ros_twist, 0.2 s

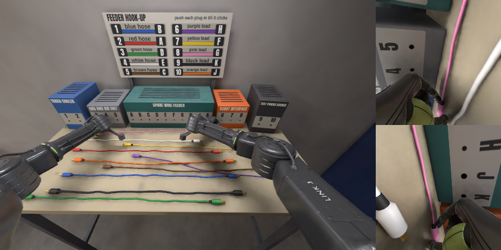R 674 -145 14, 2 -71 -71, 100 3 1, 12, tips 15 27 124, 16 66 125, 6 43 74, -10 40 66, -21 39 60. L 664 495 12, -2 71 -70, -100 -2 0, 12, tips 14 -28 124, 15 -66 125, 6 -44 74, -10 -40 66, -22 -39 60. Base. Camera 111 3 515, 79 1 -62, 1 -100 0

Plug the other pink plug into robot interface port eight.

right_twist: {linear: {x: 0.000, y: -0.001, z: -0.008}, angular: {x: 0.00, y: 0.00, z: 0.00}}
right_gripper: {position: 0.012}
right_thumb: {thumb_x: 0.000, thumb_y: 0.000, thumb_z: 0.000}
right_index: {index_x: 0.000, index_y: 0.000, index_z: 0.000}
right_middle: {middle_x: 0.000, middle_y: 0.000, middle_z: 0.000}
right_ring: {ring_x: 0.000, ring_y: 0.000, ring_z: 0.000}
right_little: {little_x: 0.000, little_y: 0.000, little_z: 0.000}
left_twist: {linear: {x: 0.000, y: 0.000, z: 0.000}, angular: {x: 0.00, y: 0.00, z: 0.00}}
left_gripper: {position: 0.012}
left_thumb: {thumb_x: 0.000, thumb_y: 0.000, thumb_z: 0.000}
left_index: {index_x: 0.000, index_y: 0.000, index_z: 0.000}
left_middle: {middle_x: 0.000, middle_y: 0.000, middle_z: 0.000}
left_ring: {ring_x: 0.000, ring_y: 0.000, ring_z: 0.000}
left_little: {little_x: 0.000, little_y: 0.000, little_z: 0.000}
cmd_vel: {linear: {x: 0.000, y: 0.000}, angular: {z: 0.00}}
